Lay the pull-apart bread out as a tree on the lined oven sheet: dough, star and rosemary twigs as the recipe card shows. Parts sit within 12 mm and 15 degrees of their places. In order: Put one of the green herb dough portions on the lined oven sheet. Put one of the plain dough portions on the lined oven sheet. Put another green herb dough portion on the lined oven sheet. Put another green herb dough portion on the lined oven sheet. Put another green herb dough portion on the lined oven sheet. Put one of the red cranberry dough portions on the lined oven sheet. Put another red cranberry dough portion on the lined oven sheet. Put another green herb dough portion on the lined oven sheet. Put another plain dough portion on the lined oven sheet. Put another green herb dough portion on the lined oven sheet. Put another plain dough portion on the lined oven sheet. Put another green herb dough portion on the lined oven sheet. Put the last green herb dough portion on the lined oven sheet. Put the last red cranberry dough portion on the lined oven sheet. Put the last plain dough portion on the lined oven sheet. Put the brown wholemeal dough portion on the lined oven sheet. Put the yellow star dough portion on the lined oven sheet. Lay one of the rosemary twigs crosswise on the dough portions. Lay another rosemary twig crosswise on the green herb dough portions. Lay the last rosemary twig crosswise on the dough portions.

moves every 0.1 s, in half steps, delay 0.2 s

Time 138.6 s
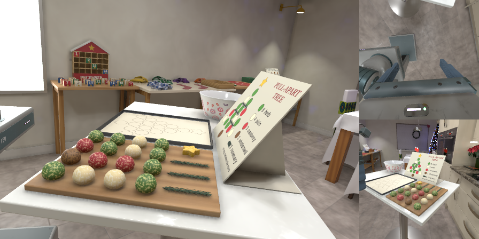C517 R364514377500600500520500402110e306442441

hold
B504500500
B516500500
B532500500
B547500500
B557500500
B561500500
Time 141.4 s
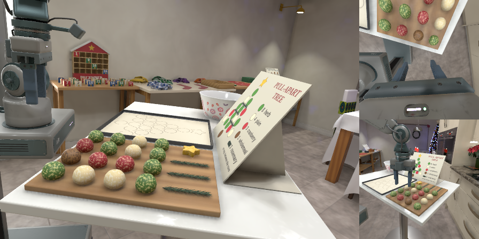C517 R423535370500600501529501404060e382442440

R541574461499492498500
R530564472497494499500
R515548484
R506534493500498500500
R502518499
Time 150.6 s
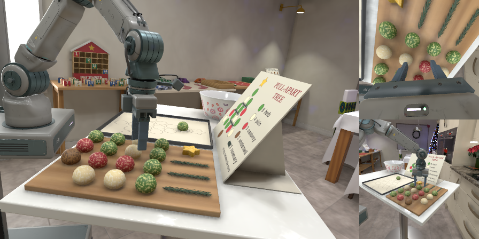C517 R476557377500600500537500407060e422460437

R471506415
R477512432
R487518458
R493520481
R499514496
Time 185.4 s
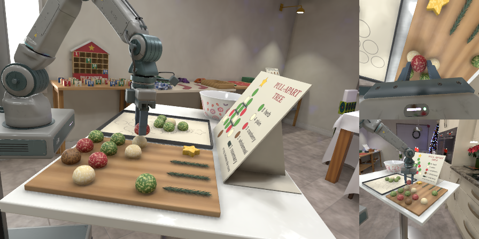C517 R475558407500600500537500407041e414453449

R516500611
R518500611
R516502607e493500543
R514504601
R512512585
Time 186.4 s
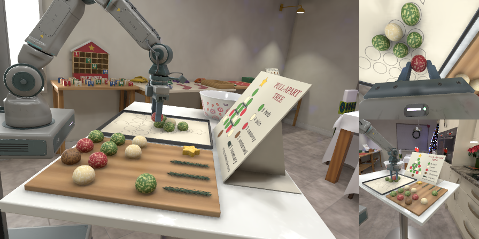C517 R482562452499600500537500407041e411453467

hold
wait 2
R500512500
R499526498
R499536498
R501534497
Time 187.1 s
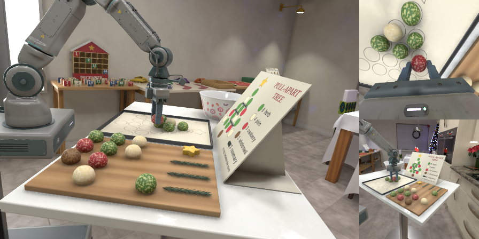C517 R482564452500600500537500407041e413454467

R500526500
R501518502499498498508
R500508500
hold
R500500500
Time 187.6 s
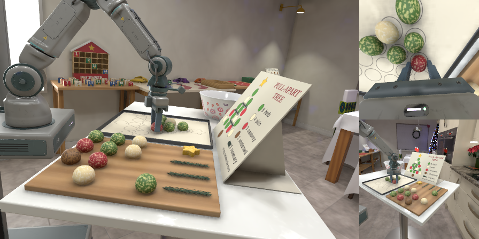C517 R482571452500600500537500407049e417457468

hold
hold
R500482500
R499460496
R493434481
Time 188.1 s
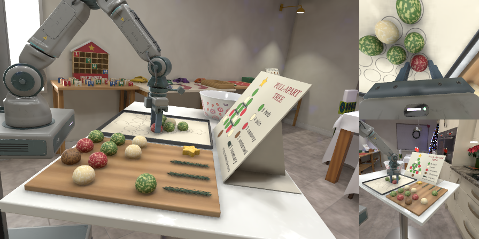C517 R482572452500600500538500407049e417457468

R486426462500500500511
R476444430500498500500
R466474404
R461494389501496502500
R458498387e493494464
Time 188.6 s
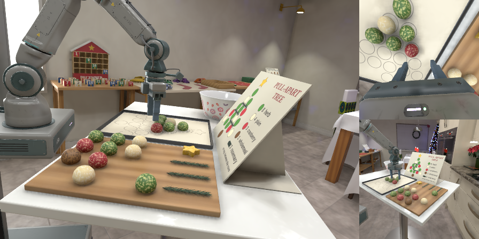C517 R478557442501600500538499408060e408451463

R458500387500496500500e496496467
R459500389500496500500
R459500389500496500500
R458500387500496500500
R458500387498496501500
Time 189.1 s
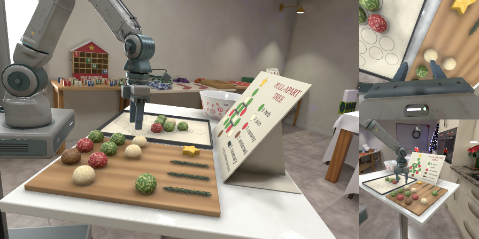C517 R468557414500600500541500409060e406449453

R461500389498496501500
R462500391
R462502397500498500500
R467506412500498500500
R474512431
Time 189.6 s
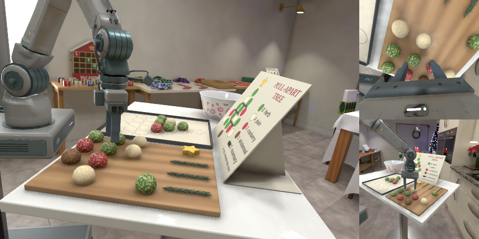C517 R458557386500600500544500410060e408450442

R486518456
R492520479
R498514494
hold
hold
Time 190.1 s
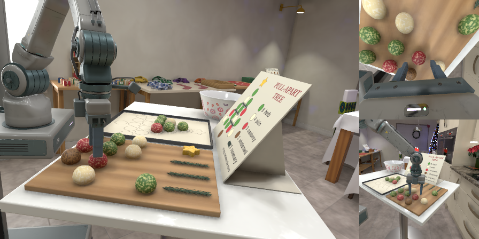C517 R453561373500600500545500411060e412454434

hold
R501512502
R501522502
R501532502
R500534500e520514497
R498528501
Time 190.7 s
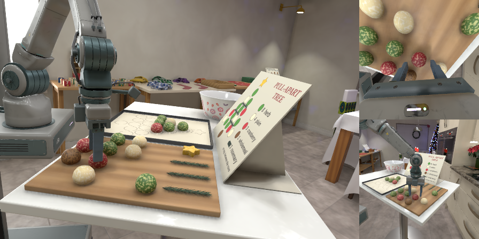C517 R453564373500600500545500411060e413454433

R500520500
hold
R500504500
hold
R500500500500498500480
